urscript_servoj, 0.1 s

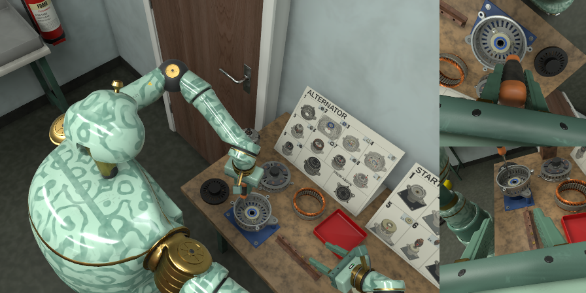R joints 60 75 -80 76 -58 94 -138, 395 -376 223, -1 88 -48, 100 1 -1, 60. L joints 107 -5 -116 91 -98 76 -90, 380 -66 223, 4 2 -100, -36 93 0, 29. Torso joints 461. Base. Camera -71 -521 1283, 38 47 -80, 76 -65 -3
servoj([1.0515, 1.3023, -1.4002, 1.3264, -1.0131, 1.6440, -2.4037]) # right
rq_move(117) # right
servoj([1.8602, -0.0810, -2.0285, 1.5899, -1.7177, 1.3190, -1.5766]) # left
rq_move(188) # left
set_torso([0.461])
set_base([0.000, 0.000, 0.0000])

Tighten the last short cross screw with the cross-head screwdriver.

servoj([1.0520, 1.3019, -1.4001, 1.3254, -1.0136, 1.6451, -2.4039]) # right
servoj([1.8627, -0.0784, -2.0422, 1.5926, -1.6957, 1.2835, -2.0769]) # left
rq_move(255) # left
set_base([0.000, 0.000, -0.0001])
